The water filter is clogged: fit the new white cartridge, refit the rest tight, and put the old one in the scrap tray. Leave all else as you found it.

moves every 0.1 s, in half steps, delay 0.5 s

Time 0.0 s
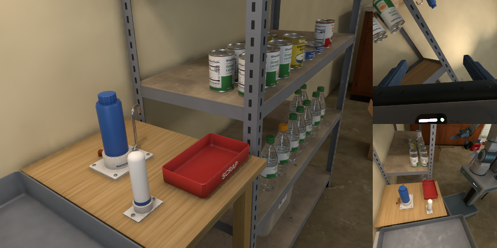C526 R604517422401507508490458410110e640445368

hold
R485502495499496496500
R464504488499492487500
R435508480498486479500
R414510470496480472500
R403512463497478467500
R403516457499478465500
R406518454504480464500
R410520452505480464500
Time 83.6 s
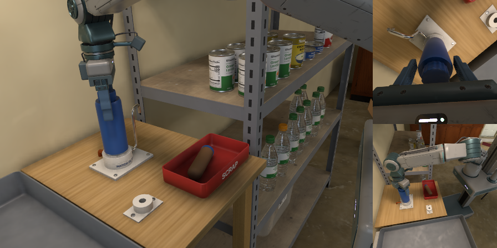C526 R452572415500600500525500403071e515495356

R500500500498392500500
R502500500498392500500
R500500500498392500500e511488517
R500498498500392500500
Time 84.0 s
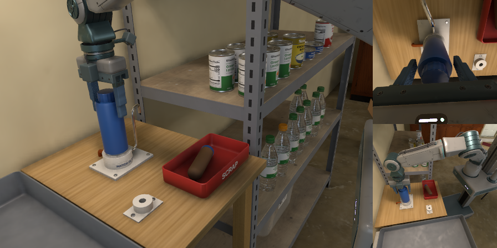C526 R452571416500600500587500451071e517491360

R500500500500392500500
R500500500498392500500
R502500500498392500500
R500500500498392502500e510490520
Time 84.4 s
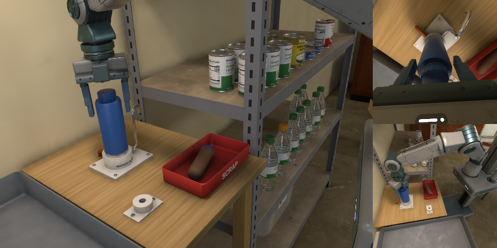C526 R452572416500600500596500529071e519487365

R500498500498392502500
R500498500500392500500
R500500500500392500500
R500500500500394500500
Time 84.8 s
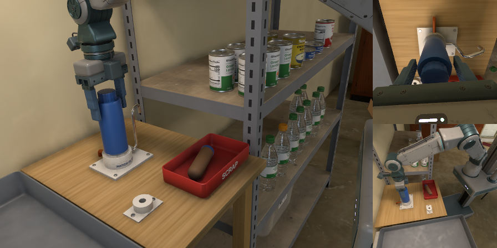C526 R452572416500600500546500589071e521485369

R500500502500394500500
R500500500498392500500
R502500500498392500500e510496520
R502500500498392502500
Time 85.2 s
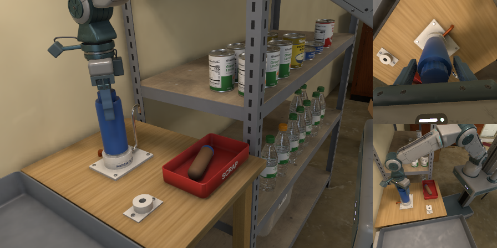C526 R452571416500600500468500595071e524483374

R500500498500392502500
R500500500500392500500
R500500500500392500500
R500500500498392500500
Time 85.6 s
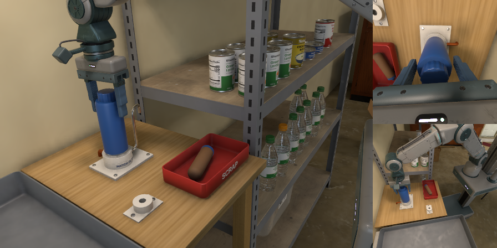C526 R452571416500600500415500552071e526481380

R502498500498400500500e508500520
R500498500498438500500
R500500500500476500500
hold
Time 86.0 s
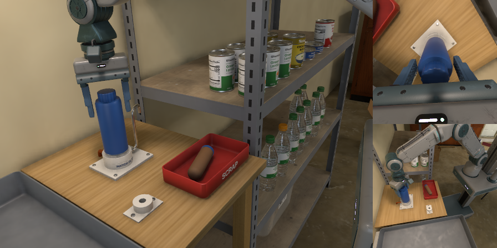C526 R452571416500600500406500465071e528481385

R500500500500502502460
R500500500500502502460
R500500500500500500460
R502500500500500500490
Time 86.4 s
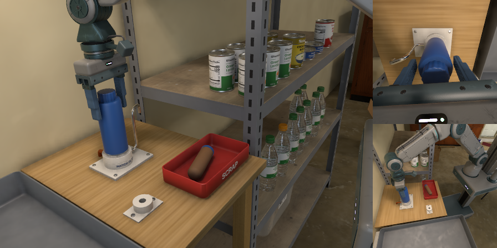C526 R452571416501600500448500414071e530481389

R502500500500508500490
R502500500500546500490
R502500500500584500500
R502500500500604498500
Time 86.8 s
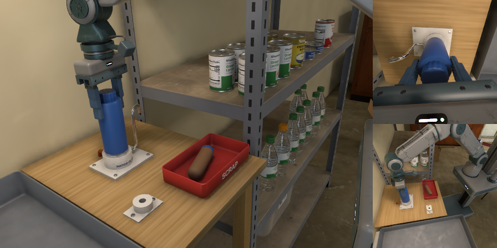C526 R452571416500600500450500414059e530481390

R502500500500610498500
R502500500502610498500
R502500500502608498500e486504468
R502500500500608498500
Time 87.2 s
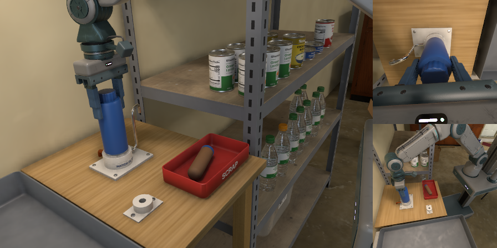C526 R452571416500600500438500421059e529481389

R502500500500608498500
R502500500500608498500
R502500500501608496500
R502500500501608496500e484512468
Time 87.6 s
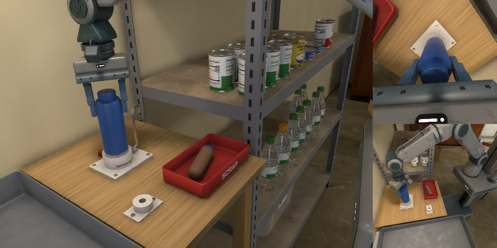C526 R452571416499600499401499488059e528480384

R502500500501608496500
R502500500501608496500
R502500500500608498500
R502500500500608498500
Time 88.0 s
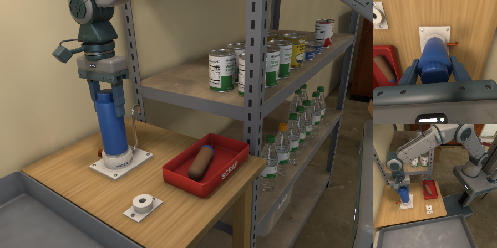C526 R452572416499600499416499555059e526481378

R502500500500608498500
R502500500500608498500e485518474
R502500500500608498500
R502500500500608498500
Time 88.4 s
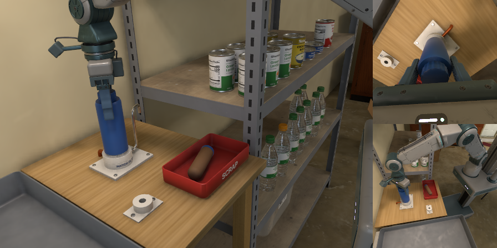C526 R452572416499600500481500598059e523483372

R502500500500608498500
R502500500500608498500
R502500500500608498500e486522479
R502498500500608498500
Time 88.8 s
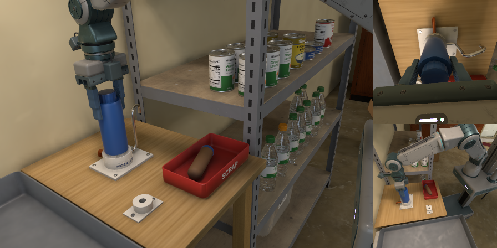C526 R452572416499600500566501575059e521485367

R502498500500608498500
R502498500500608498500
R502498500500608498500e487522483
R502498500500608498500
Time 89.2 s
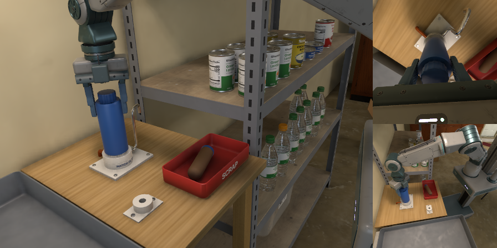C526 R452572415499600500600501505059e519488363

R502498500500608498500
R502498500500608498500
R502498500500608498500e489526485
R502498500500608498500
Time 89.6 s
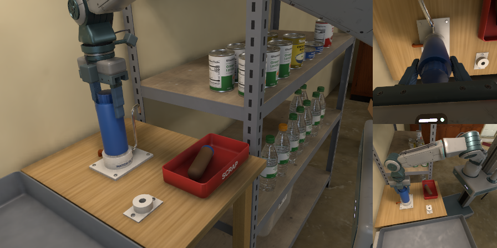C526 R452572415499600500573501432059e517492359

R500498500500600500500
R500498500500564500500
hold
hold
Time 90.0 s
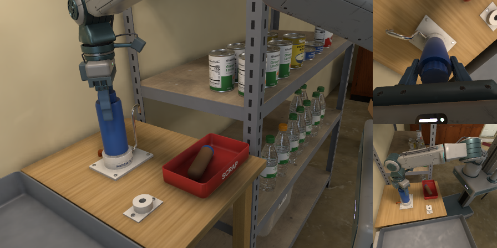C526 R452572415500600500502500400059e515496355

hold
R502498500500500500513
hold
hold
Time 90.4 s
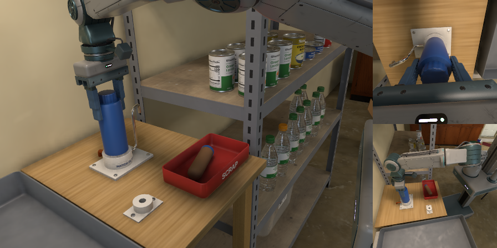C526 R452572415500600500440500420059e513500353

hold
R500500500500476500500
R500500500500434500500
R500500500498404500500e504490511
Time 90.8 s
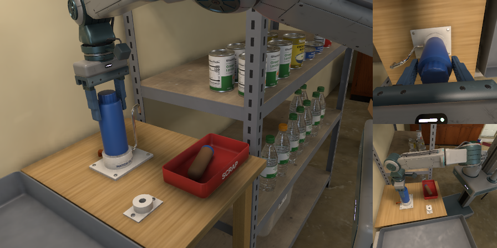C526 R452572415500600500438500421064e513500353

R500500500498392500500
R500500500500392500500
R502498500500392500500
R502500500500392500500
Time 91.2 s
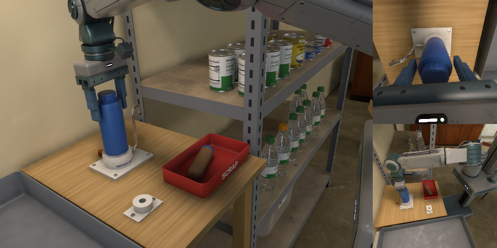C526 R452572415500600500449500414072e513499353

R500500502500392500500e507484516
R500500502500392500500
R500500500498392500500
R502500500498392500500
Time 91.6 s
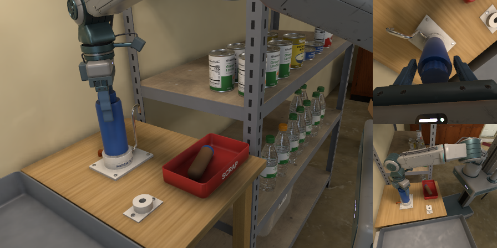C526 R452572415500600500525500403072e515496356

R500500500500392500500e509486516
R500498500500392500500
R500500498498392500500
R502498502498392500500
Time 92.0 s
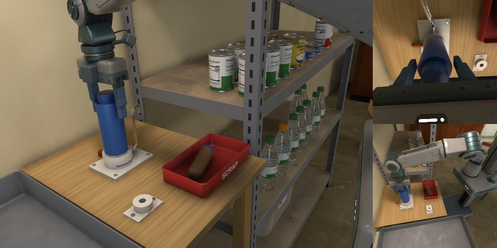C526 R452572415500600500587500451072e516492359

R500500502498392500500e508490518
R500500500500392500500
R500500498500392500500
R502500500498392500500
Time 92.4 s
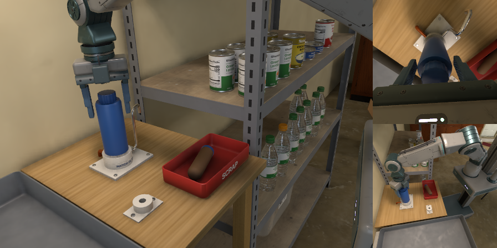C526 R452572415500600501596500529072e519488363

R500500500498392500500
R500500500498392502500
R500498500500392502500e510490520
R502500502500394500500
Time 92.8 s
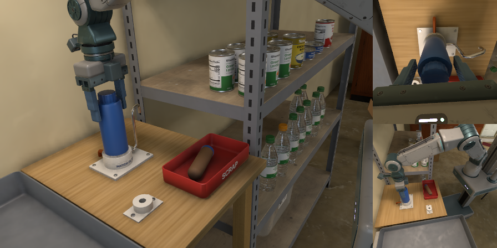C526 R452572416500600500554500584072e521486368

R500500500500394500500
R500500500498392500500
R500498500498392500500
R500500500500392500500
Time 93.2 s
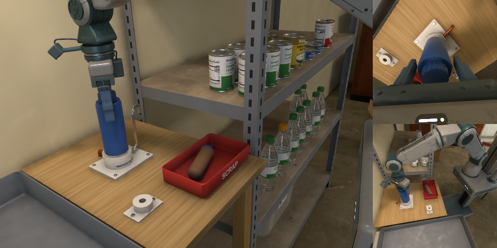C526 R452572416500600500468500595072e523483374

R500500500500392502500e510496519
R502500498498392502500
R500500500498392500500
R500500500500392500500
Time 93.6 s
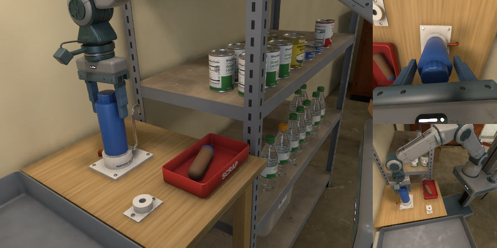C526 R452572416500600500410500543072e525482379

R500500500500392500500
R500500500498416500500
R500500502498460500500
hold
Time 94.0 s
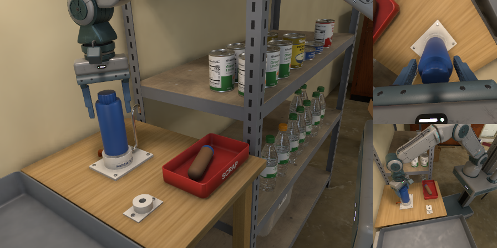C526 R452572416500600500406500465072e528481384

hold
R500500498500500502460
R500500500500500502460
R502500500500500500460
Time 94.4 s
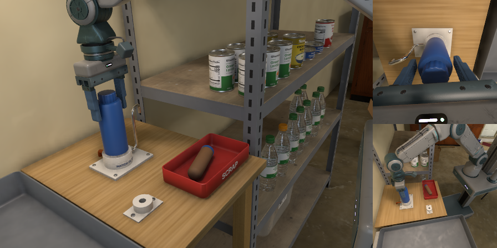C526 R452572416501600500446500416072e530482390

R502500500500500500490
R502500500500524500490
R502500500500568498490
R502500500502598498500
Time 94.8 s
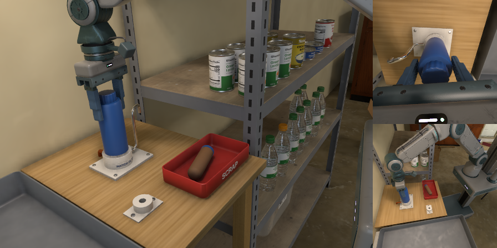C526 R452572416500600500450500413058e530481390

R502500500502608498500
R502500500502608498500
R502500500502608498500
R502500500502608498500
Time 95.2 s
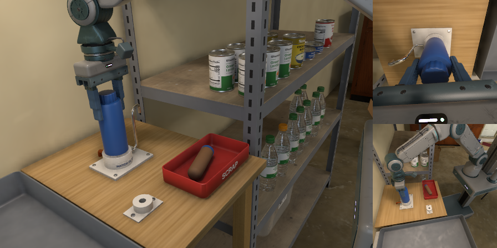C526 R452572416500600500439500421058e530481390

R502500500501608496500
R502500500501608496500e484506468
R502500500501608496500
R502500500501608496500
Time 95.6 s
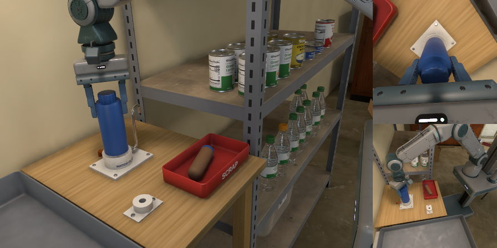C526 R452572416499600499401499488058e528481385

R502500500501608496500
R502500500501608496500
R502500500501608496500
R502500500499608496500e485518472
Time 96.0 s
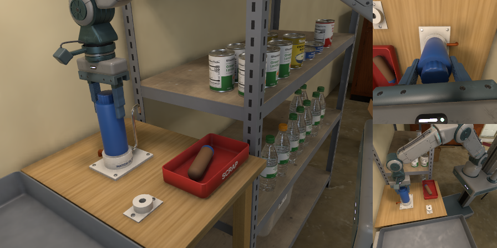C526 R452572416499600500422499563058e526481380

R502500500499608496500
R502500500498608498500
R502500500498608498500
R502498500498608498500
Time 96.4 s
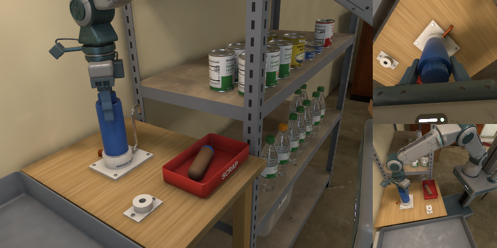C526 R452572416498600500481500598058e524482374

R502498500498608498500
R502498500498608498500e487520477
R502498500498608498500
R502498500500608498500
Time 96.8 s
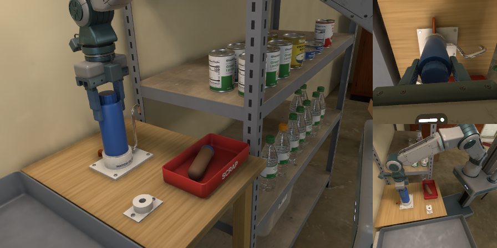C526 R452573416499600501566500576058e521485368

R502498500500608498500
R502498500500608500500
R500498500500608500500
R500498500500608500500e488524481
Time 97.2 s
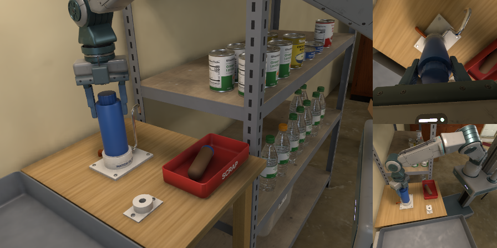C526 R452573415499600501600501505058e519488364

R500498500500608500500
R500498500500608500500
R500498500500608500500
R500498500500608500500
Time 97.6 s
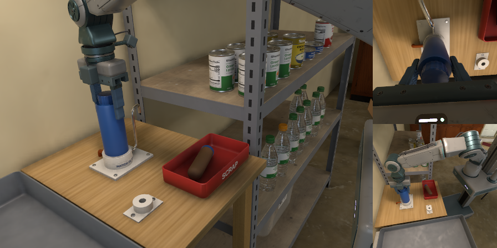C526 R452573415500600500573501432058e517491360

R500498500500610500500e491522486
R500498500500586500500
R502498500500552498500
hold
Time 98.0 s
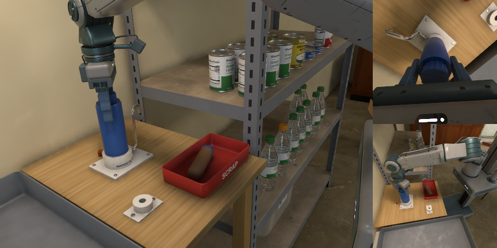C526 R452573415500600500502500400058e515496356

hold
hold
R502498498500506500527
hold
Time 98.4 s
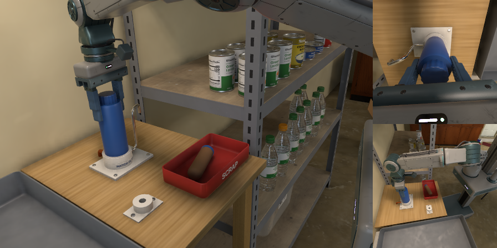C526 R452573416500600500442500419058e513499354

hold
hold
R502488500
R502466500
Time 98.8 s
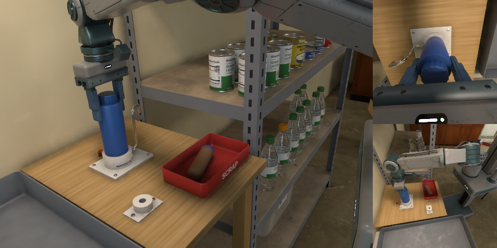C526 R452573416500600500440500420058e513500354

R500440500
R502422500500498500500
R511422496503492505505
R524434491506484511500e533446462
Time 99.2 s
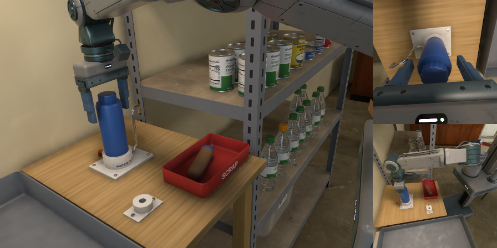C526 R452573415500600500438500421085e513500353

R541444482510472520508e548428439
R556452477515462528500
R569454474520456531508
R571454474524454530500
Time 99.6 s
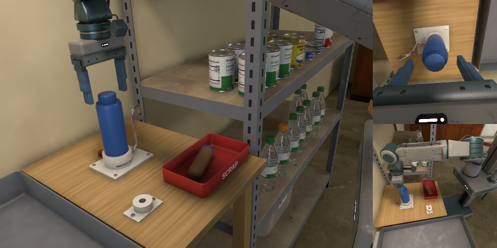C526 R452561415500600500439500421085e515495354

R562460476525460526504
R549472482521470519500
R531484488512480511500
R511494496505492503500
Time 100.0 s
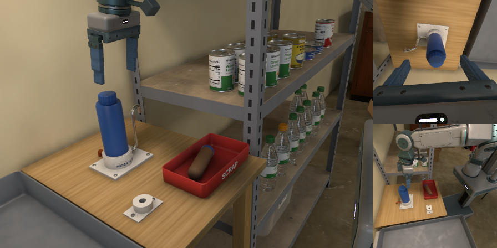C526 R462548411482598507459499409106e526479343

R502498500
hold
R500500500
hold
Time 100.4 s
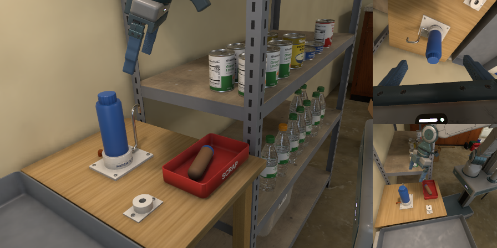C526 R474540407462591515484509402110e549460334

hold
hold
hold
hold
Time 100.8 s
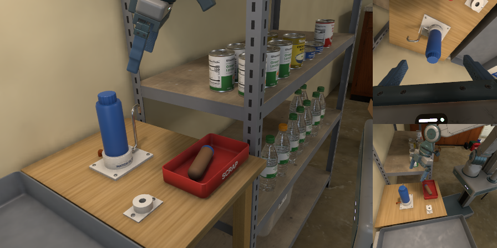C526 R475540407461591515485510402110e552458334

hold
hold
hold
hold
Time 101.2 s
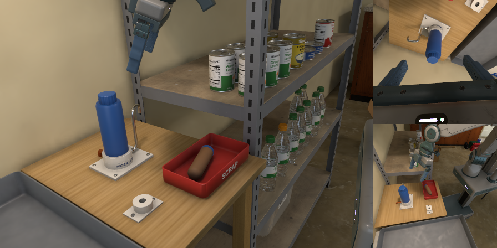C526 R475540407461591515485510402110e552458334

hold
hold
hold
hold
